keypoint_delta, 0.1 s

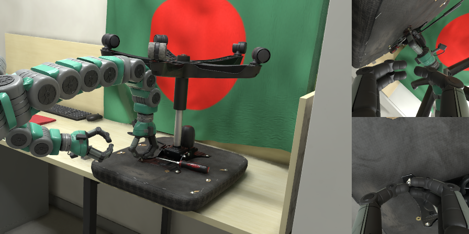R -88 512 1355, 0 100 0, 77 0 64, 1, tips 0 -11 129, 12 9 130, -12 6 130. L -193 434 1261, 89 13 44, -27 -63 73, 12, tips 0 15 129, 12 -14 130, -12 -14 130. Camera 591, 2 25 97, 100 -7 0

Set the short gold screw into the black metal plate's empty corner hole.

R499502499500500509500500490t500502500i500498499m500500500 L500500500499497503501503497t500500500i500500500m500500500
